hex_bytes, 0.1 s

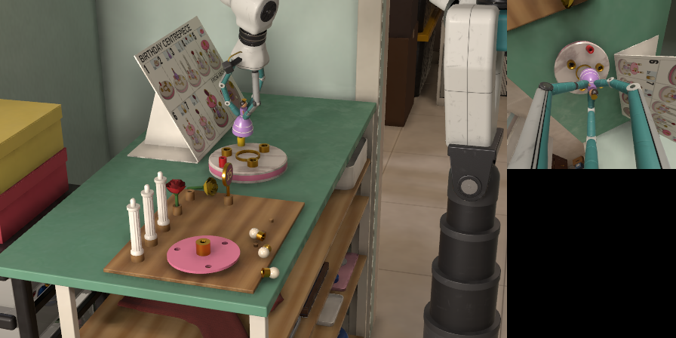R -37 660 1857, -12 94 32, -37 -34 86, 11, tips 0 -11 198, 10 6 198, -10 5 198. Camera 813, -1 40 92, 100 2 0

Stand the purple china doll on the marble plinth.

7F17ED8867F97F5838FFD800800800800800800800800800
